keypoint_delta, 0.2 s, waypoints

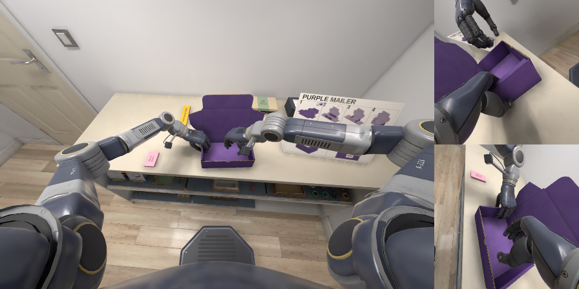R 72 525 354, 0 100 0, -76 0 65, 40, tips 15 19 124, 21 75 126, 4 74 125, -12 75 121, -27 76 109. L -77 629 420, 19 98 -2, -98 19 7, 6, tips 16 -41 122, 21 -62 125, 4 -61 125, -12 -61 121, -27 -61 109. Base. Head 0 54. Camera 654, 0 81 59, 100 0 0

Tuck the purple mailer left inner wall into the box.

R439502482488501484510501515t500500500i500501500m500501500r500500500l500499500 L499500500507499499495501500t501490496i500510497m501506497r500500499l500500499 B500500499 E500499
